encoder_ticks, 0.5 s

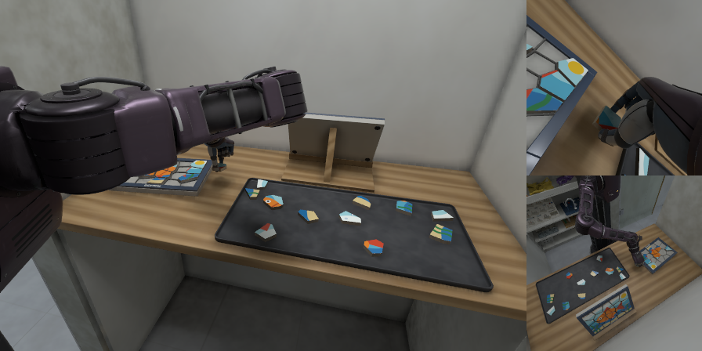R joints 89 50 -112 99 44 -56 82, 568 -229 887, 2 -1 -100, 98 -21 2, 18, tips 12 18 104, 12 59 105, 6 38 53, -8 35 47, -18 35 43. Torso joints 669. Base. Camera -230 -351 1307, 87 -1 -50, -1 -100 0
3056,2618,778,3170,2548,1414,2984,18,12,18,104,12,59,105,6,38,53,-8,35,47,-18,35,43,669,0,0,2048

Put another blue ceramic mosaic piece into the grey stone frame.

3042,2402,778,2993,2614,1501,2888,3,14,28,103,14,49,103,6,38,53,-8,35,48,-18,36,43,667,0,0,2048
